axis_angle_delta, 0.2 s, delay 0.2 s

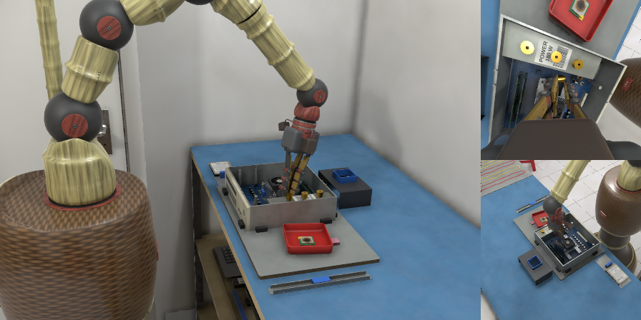R 567 50 71, -24 -10 -97, -89 -38 25, 12. Camera 184 -1145 686, 19 90 -39, 98 -20 1

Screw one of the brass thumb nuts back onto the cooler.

position: -0.2 -0.3 4.8; rotation: 0.29 -0.05 0.95 3.2; gripper: 1.0
